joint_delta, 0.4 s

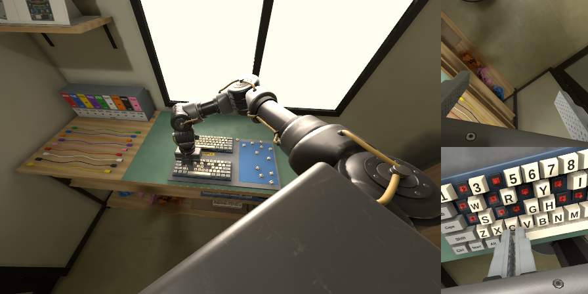R joints 83 17 -107 84 -68 4 15, 515 -126 838, -12 9 -99, -62 -79 0, 5. L joints -19 136 23 110 -69 39 134, 432 450 1195, 0 0 -100, 0 100 0, 110. Torso joints 767. Head -33 50. Camera 115 -41 1458, 54 -35 -77, -54 -84 0

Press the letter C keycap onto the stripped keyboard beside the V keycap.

R495501499501505492500495
